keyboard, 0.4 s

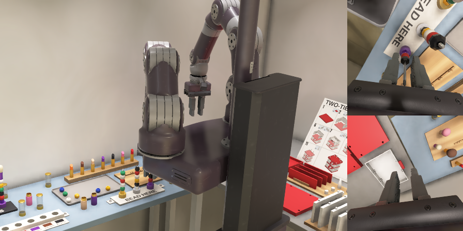R 122 661 1965, 0 100 -1, -93 0 -38, 26. L -41 837 1749, 1 100 0, -90 1 43, 26. Base. Camera 902, 2 33 94, 100 -5 0

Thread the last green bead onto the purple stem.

L> a1 r49 e3
